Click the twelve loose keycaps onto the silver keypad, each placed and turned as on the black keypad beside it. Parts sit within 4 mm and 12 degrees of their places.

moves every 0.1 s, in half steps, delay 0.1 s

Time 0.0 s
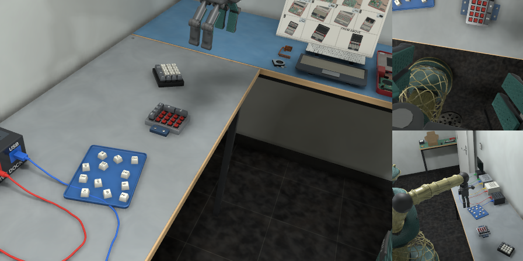C537 R520588457500600500549500587112e638517478

hold
R496508506500506500500
R490524519500514500500
R481544535500524500500
R476562548500534500500e473512508
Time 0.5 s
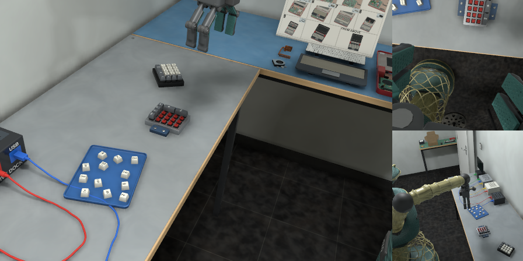C537 R519592460500600500555500584112e637517479

R471576558500542500500e465518509
R467586566500548500500e460520507
R469582563501546502500e459520505
R472570556501542502500e462518506
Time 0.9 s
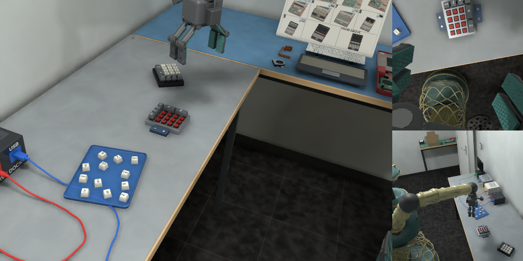C537 R512609474501600499579500561112e629521480

R480554542501532502500e469514503
R485536527503522501500e477510502
R491520514502512499500e487506501
Re496502500
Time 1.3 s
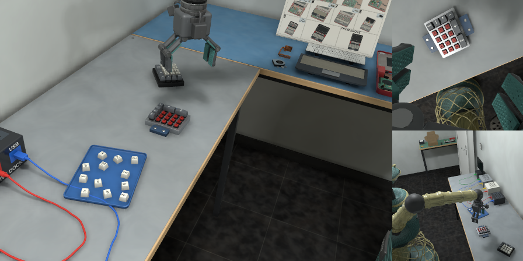C537 R508620482500600500590500543112e622524481

R500500500
hold
hold
R495500487500496500500
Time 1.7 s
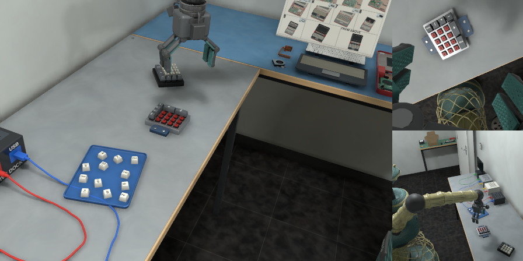C537 R508620482500600500591500542112e621524481

R489500466500492500500
R479498435500484500500
R471498408500478500500e467492474
R464498390500474500500e458494469
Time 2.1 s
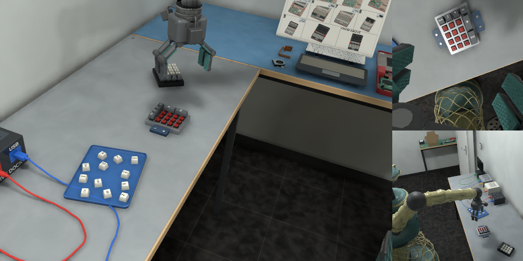C537 R504620470500600500585500552112e616523477

R460498380500470500500e452494463
R459498376501468502500e448494460
R459498372499468503500e445498457
R459500372498470501500e442502456
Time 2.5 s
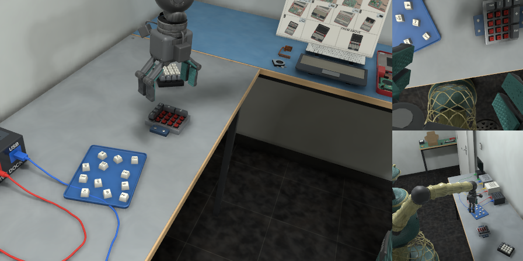C537 R495620443500600501571500570112e605522468

R459500376498470501500e439504453
R460500385498470501500e444504455
R467500397498474501500e450508459
R476500421498480501500e462506468
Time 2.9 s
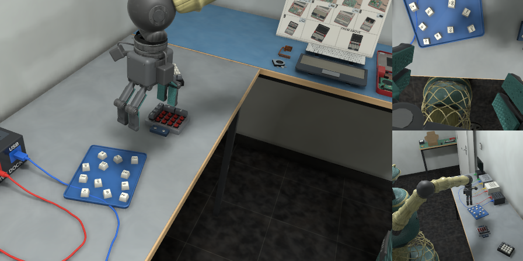C537 R486620418500600500554499584112e592523457

R482500447498488501500e474506478
R491498471498494501500e485504489
R498500488e495502498
hold
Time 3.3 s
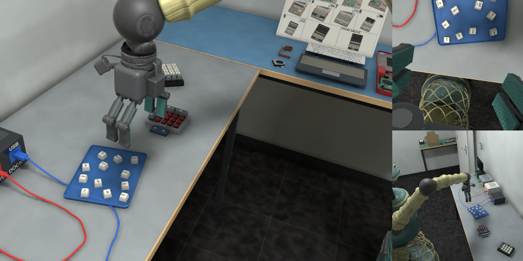C537 R484620410500600500549500587112e589523454

hold
R498500501500498500460
R489504498500494500460
R475512497500488500460
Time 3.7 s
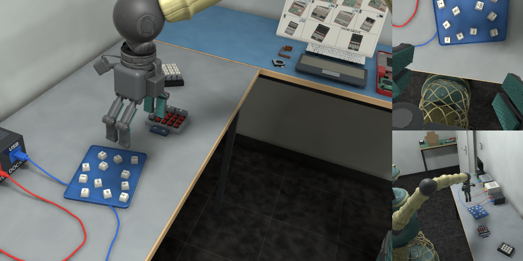C537 R483620410500600500547500588098e588524454

R459530492500480500460
R445550491500472500460
R436564490501468502462e435560497
R434570489501468502500e432568496
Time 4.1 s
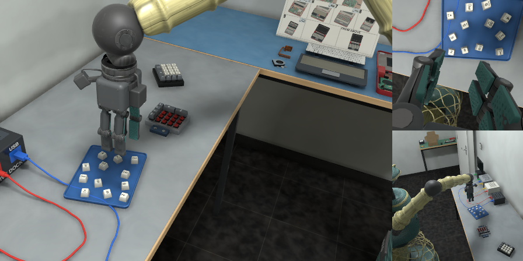C537 R474628408500600500532500595035e580530453

R431576488501466502500e432572490
R431578488501466502500e433574487
R440574489500470500500e441570486
R450566491501474502500e452562486
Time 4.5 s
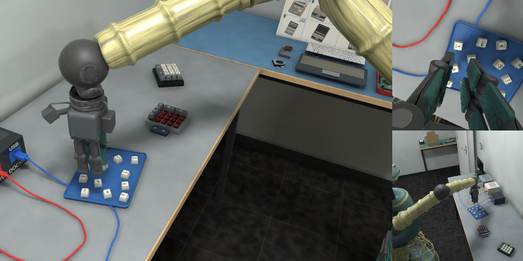C537 R457646406501600500505500600020e562550450

R463552493501480502500
R475538497501488502500
R489520498
R497506499499498503500
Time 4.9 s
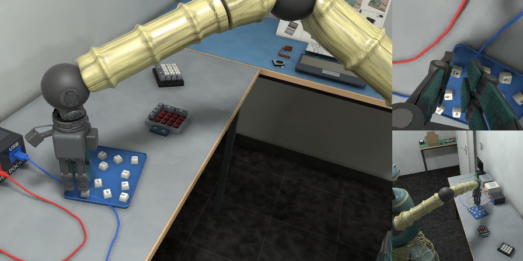C537 R452655405501600500495500600020e556557449

hold
R501500502500500500500
R500500500
R500502500
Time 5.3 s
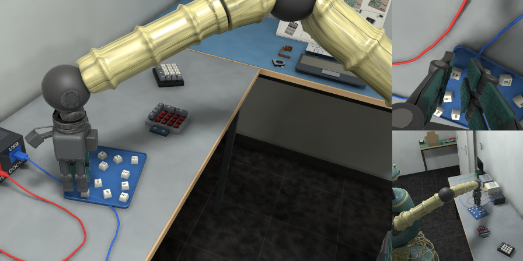C537 R452655405500600500494500600020e556557449

R501514502
R499528503
R498528501
R500516500
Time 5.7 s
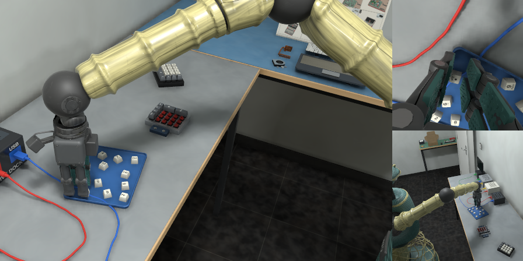C537 R451659405500600500495500600020e555559449

R502506499
hold
hold
R500498500
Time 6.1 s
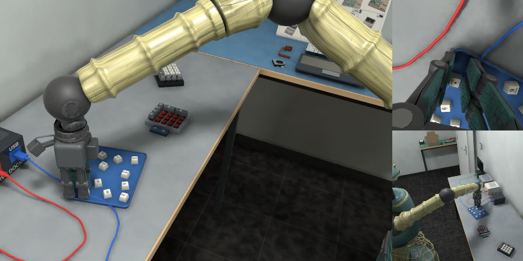C537 R451661405500600500495500600020e555560449

R500498500
hold
R500500500500500500490
hold
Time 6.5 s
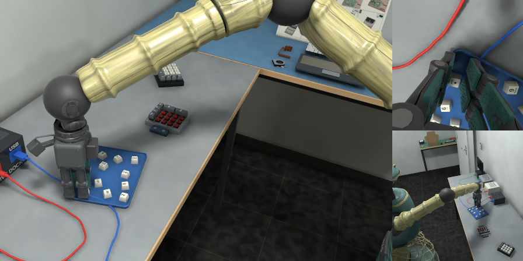C537 R451661405500600500495500600020e555560449

hold
hold
R500490500
R500474500500500500495
R507464508500496500500e513486512
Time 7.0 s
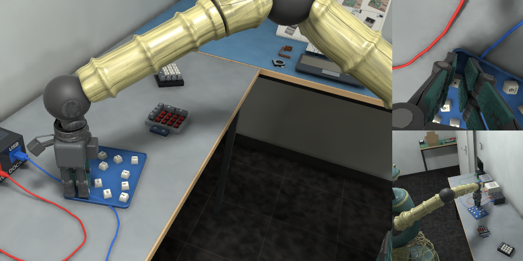C537 R451660405500600500495500600014e555559449

R517470523500490500500e522488528
R532480544500480500500e532486545
R548482563500472500500e548482563
R558478578500466500500e559482576
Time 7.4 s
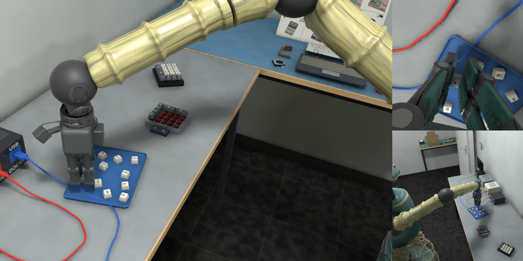C537 R456653412500600500484500599014e563555458

R565480586500460500500e566488582
R567486590499458498500e571494584
R568488594499458498500e572498582
R568490594501460497500e575502578
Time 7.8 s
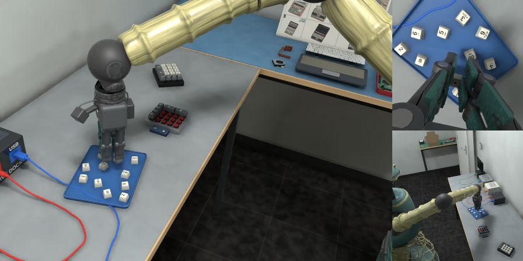C537 R471650431499600500455500589014e579553476

R569494591502460499500e575506574
R567498592502458499500e578510571
R567498592500458500500e580514568
R567500592499460498500e581518565
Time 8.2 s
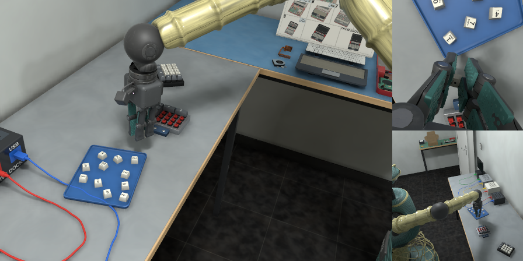C537 R486649451499600500430499571014e596555492

R567502592501460497500e581522561
R565506585502462499500e576522552
R556508575502466499500e568520544
R544508558502474499500e552518534
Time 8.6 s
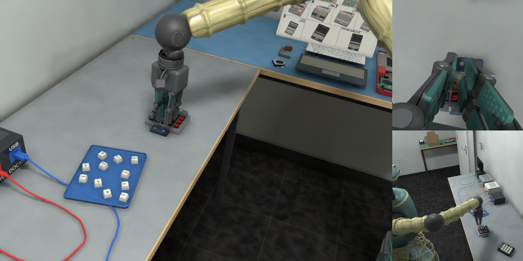C537 R500650471499600500412500548014e613560504

R528510541499482498500
R515508522499490498500
hold
R502500499
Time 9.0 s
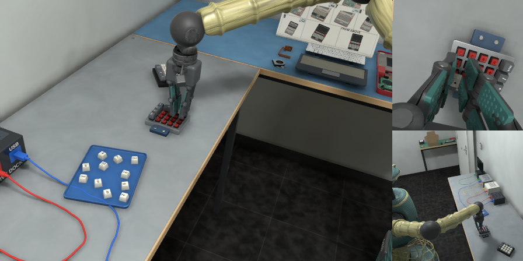C537 R506651479500600499407501537014e618562508

hold
hold
R499510498
R499520496
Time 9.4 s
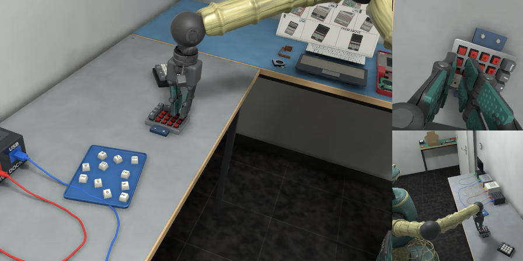C537 R506652479500600500407500537014e618562508

R499522496
R501518497
R502510499
hold
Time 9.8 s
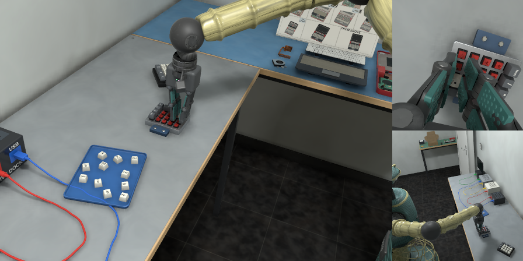C537 R506656478500600500407500537014e617563508

hold
R500500500500500500510
R500500500500500500506
hold
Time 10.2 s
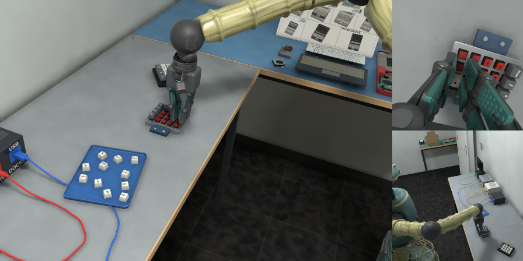C537 R506656478500600500407500537016e617563508

R499498498
hold
R499490498
R496482501
R486484503
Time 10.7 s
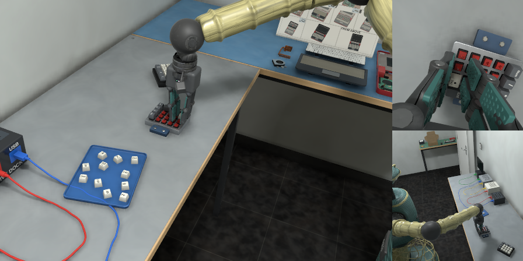C537 R506655478500600500407500537020e617562507

R479494506
R482508505e487510499
R494518500e493514503
R497530499e493514503
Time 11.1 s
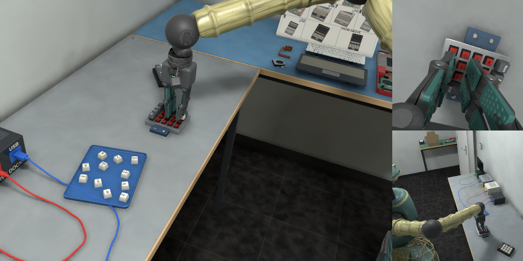C537 R503654479500600500407501537020e615563507

R496536500e490514502
R496540500e491516504
hold
hold
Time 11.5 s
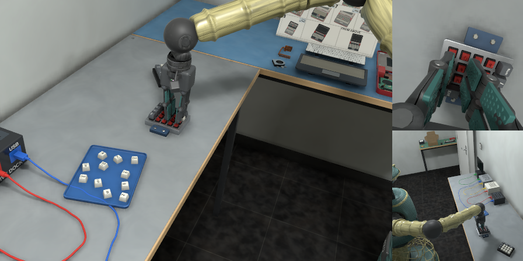C537 R503656479501600501407501537021e613564506

hold
R498500501
R499468498
R489458487498506505500e507486497
